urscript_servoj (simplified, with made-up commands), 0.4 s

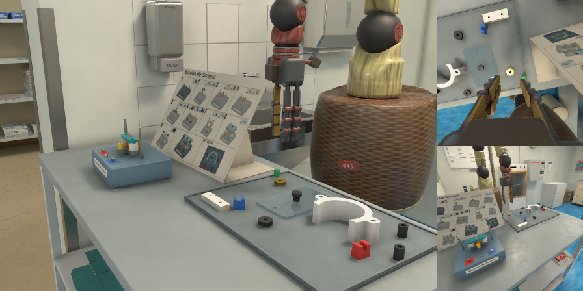R joints 11 1 37 110 0 32 19, 456 -83 154, 0 -1 -100, -49 -87 0, 48. Torso joints 313. Camera 1337 393 401, -76 -58 -28, -61 79 0
servoj([0.1926, 0.0193, 0.6390, 1.9184, -0.0074, 0.5610, 0.3308])
rq_move(162)
set_torso([0.313])

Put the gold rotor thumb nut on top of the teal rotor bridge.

servoj([0.1944, 0.1298, 0.7214, 1.8784, 0.0084, 0.4076, 0.3124])
